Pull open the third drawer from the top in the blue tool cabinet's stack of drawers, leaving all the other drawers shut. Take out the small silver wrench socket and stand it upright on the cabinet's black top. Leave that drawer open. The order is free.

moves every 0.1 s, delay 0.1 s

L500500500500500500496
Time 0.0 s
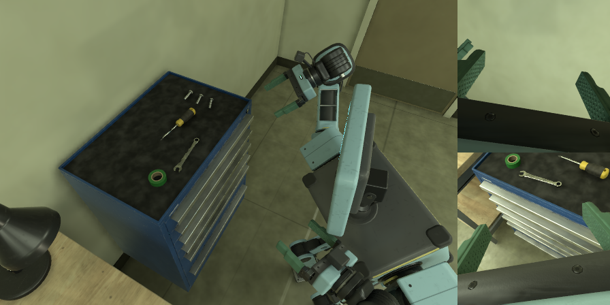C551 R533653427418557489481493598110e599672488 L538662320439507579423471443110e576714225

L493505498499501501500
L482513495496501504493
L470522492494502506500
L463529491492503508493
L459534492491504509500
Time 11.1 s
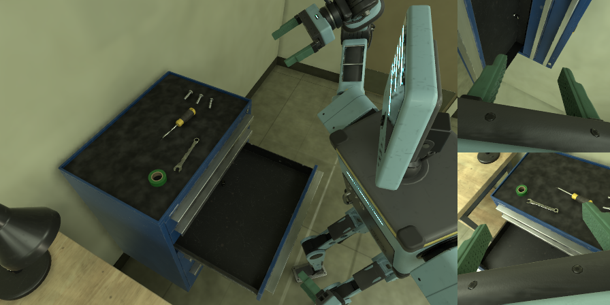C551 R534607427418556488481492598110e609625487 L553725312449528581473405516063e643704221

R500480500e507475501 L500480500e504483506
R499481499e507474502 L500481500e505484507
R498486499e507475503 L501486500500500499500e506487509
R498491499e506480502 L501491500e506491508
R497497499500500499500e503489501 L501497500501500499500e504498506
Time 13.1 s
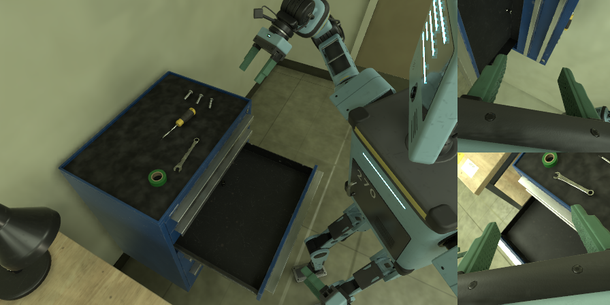C551 R514630425444571457457520588086e587633497 L553716312449528582472405515063e646696226

R482542496493492490500
R485543498493494492495
R489545499492496493500
R492546501491497495495
R496547503490499497500
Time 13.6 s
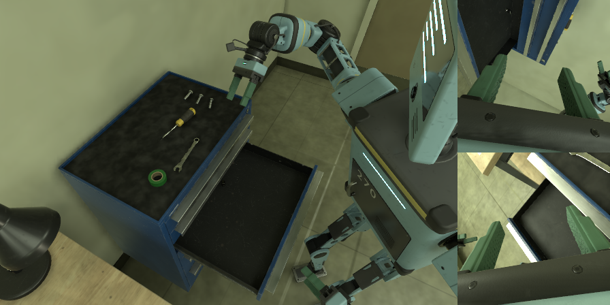C551 R505654424462571440452540578071e586638498 L553716312449528582472405515063e646696226

R500548504491501498495
R504549505491503499500
R507549505492506500495
R510550506493509502500
R512550506495510503495
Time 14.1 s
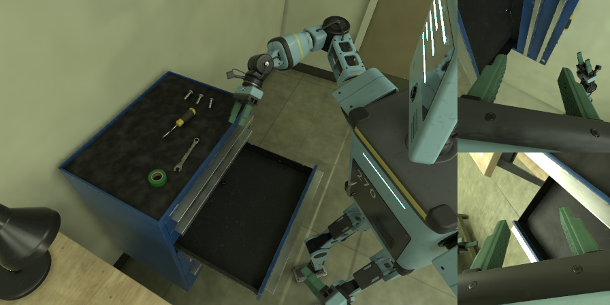C551 R506680426460561431457554573061e595635499 L553716312449528582472405515063e646696226

R513549506497512503500
R513550506498514503495
R513550505499515503500
R512549505501515503495
R511549504503514504500
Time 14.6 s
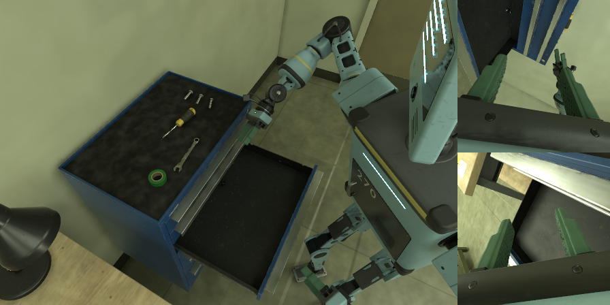C551 R513707429440554441472555579046e600635499 L553716312449528582472405515063e646696226

R510549503504514504500
R507548502505514504500
R504548502507514503500
R501547502509514503500
R498546501510514503500
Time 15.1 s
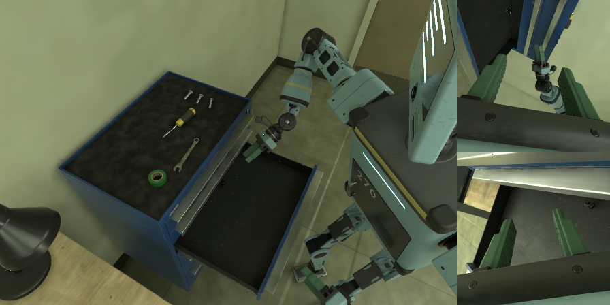C551 R517733430425555464491546588046e584645498 L553716312449528582472405515063e646696226

R494544501511514502500
R491542501512514502500
R486539501513513502500
R483538501513513502500
R481534501513513502500e475542472
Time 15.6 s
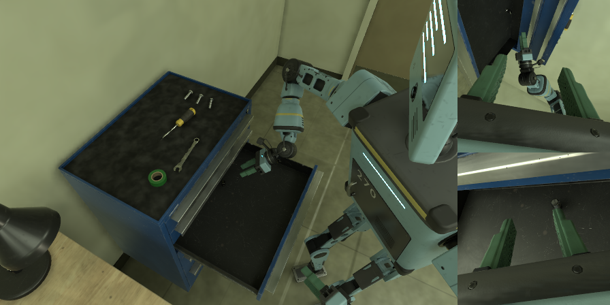C551 R512756431417556495512526596046e568671491 L553716312449528582472405515063e646696226

R480532502513513502500
R478528502512512501500
R480527502511511501500
R480523501509509501500
R483519499507507500500
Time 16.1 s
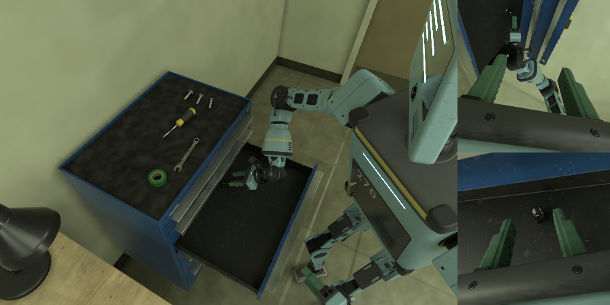C551 R502772432418551525532505595046e557691476 L553716312449528582472405515063e646696226

R489510499504504500500
hold
R500500501
hold
R500501500500500500496
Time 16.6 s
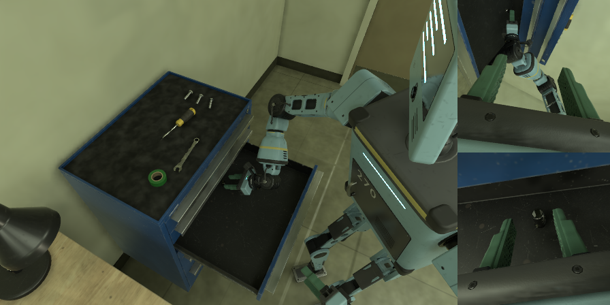C551 R498776432419550532537500593046e555696469 L553716312449528582472405515063e646696226

R497506503
R495511505500500500496
R491512506
R488511506
R487510507
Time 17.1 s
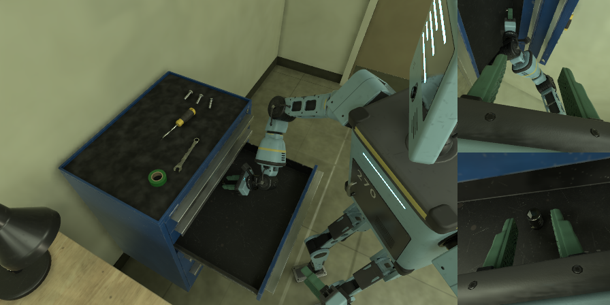C551 R495781434419550532537500593041e555698468 L553716312449528582472405515063e646696226

R488510506
R493506503
hold
hold
R500500500500500500460
hold
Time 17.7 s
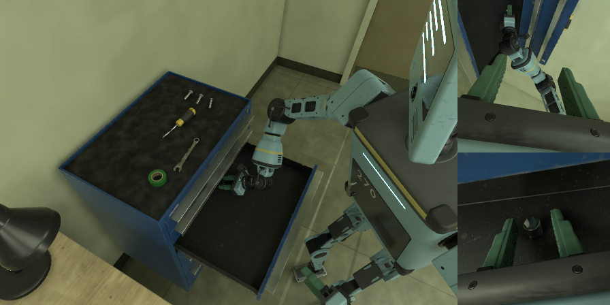C551 R491784436419550532537500593041e554699466 L553716312449528582472405515063e646696226

hold
hold
R502498499
R510491495
R520484490
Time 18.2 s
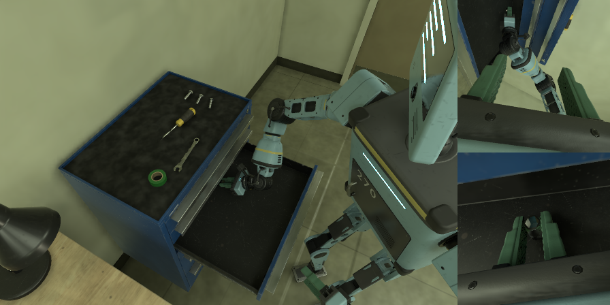C551 R492784436419550532537500593018e554699466 L553716312449528582472405515063e646696226

R530479483
R536478480e503497505
R533482482e502499502
R524487487
R513494493
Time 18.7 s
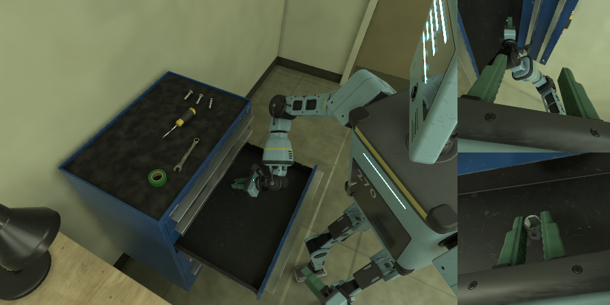C551 R507774428419550532537500593018e556697469 L553715312449528582472405515063e646696226

R504498498
R500500499
hold
hold
R500500500
R498493497499497500500
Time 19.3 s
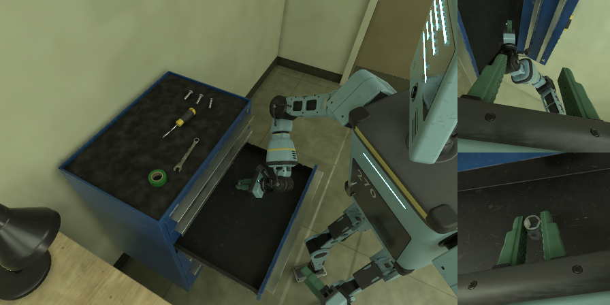C551 R510772426419550532537500593018e557698469 L553716312449528582472405515063e646696226

R495481492500493500500
R492468487500488500500
R489459482500484500500
R488453479500481500500
R488451478500481500500
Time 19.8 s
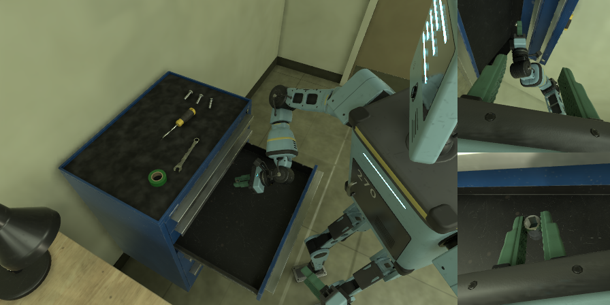C551 R506757419415550515518500598018e556690475 L553716312449528582472405515063e646696226

R488450479500481500500
R488450479500481500500
R488451479499481501500
R489451479499481501500
R489450483500481500500
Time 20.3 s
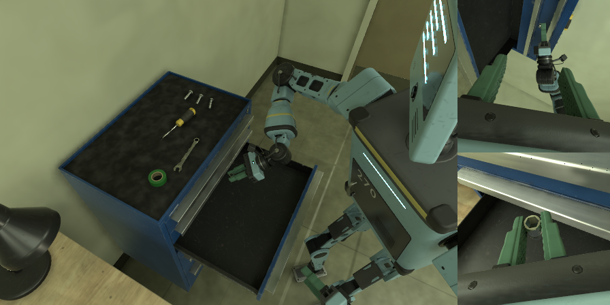C551 R500730408415550485482500598018e558673485 L553716312449528582472405515063e646696226

R488450488500482500500
R487452500500487500500
R485453514500493500500
R482458527499499500500
R481468538499502500500
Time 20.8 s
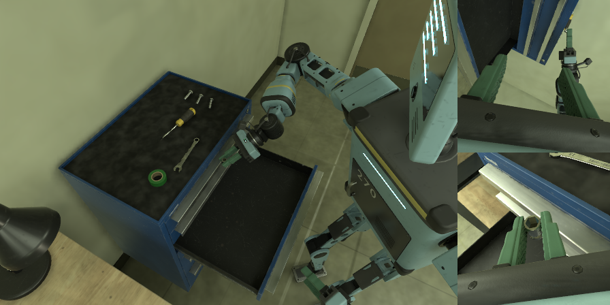C551 R493705408421550465460500592018e567657493 L553716312449528582472405515063e646696226

R480480547500505500500
R480493552500507500500
R479501553500508500500e519495506
R479504554500508500500
R480505554500508501500
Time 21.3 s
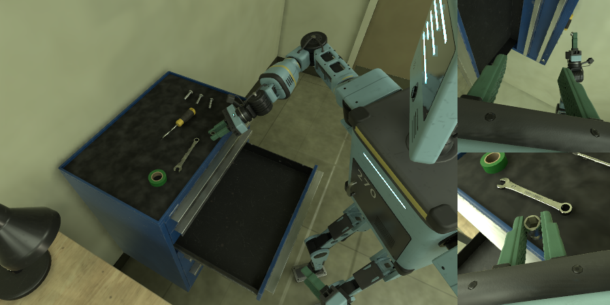C551 R482698433417550474470501595018e581649498 L553716312449528582472405515063e646696226

R481507555501508500500
R482507550501508500500
R484509543500507500500
R489515529500504500500
R495521514
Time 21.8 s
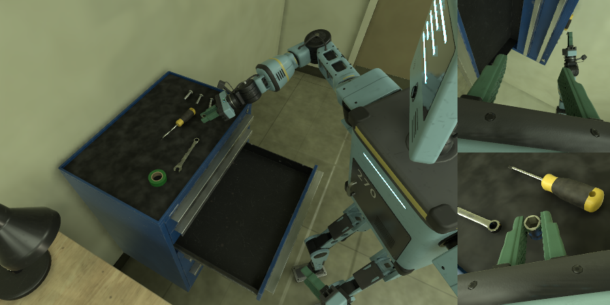C551 R472702459415550485483501599018e585647499 L553716312449528582472405515063e646695226

R499522504
R500517500
R500510499
R501504500
R501502500
